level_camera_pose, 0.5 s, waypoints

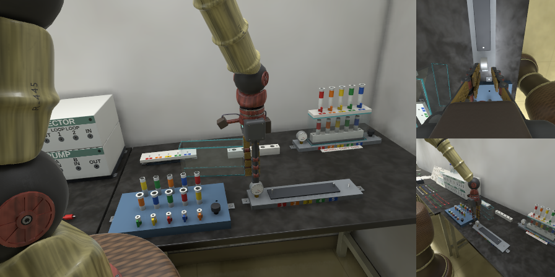R 94 446 690, 1 100 1, 6 0 -100, 29. Base. Camera 1352, -4 43 90, 100 9 0
R523611423501600501506500400029 B500500500

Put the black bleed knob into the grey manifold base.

R495613405500600501506501400040
